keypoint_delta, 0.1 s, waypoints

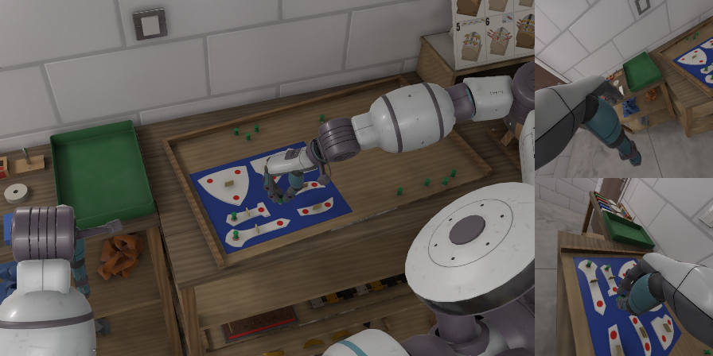R 53 1135 1022, -3 100 2, -93 -3 36, 3, tips 22 47 153, 34 72 154, 9 70 155. L -349 911 653, 0 100 0, 45 0 -89, 119, tips 21 14 152, 30 -130 154, 6 -130 154. Base. Camera 1221, 1 72 69, 100 -1 0

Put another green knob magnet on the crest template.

R500544465496500502504501498t500503499i500499500m500499499 L500501500 B500500500
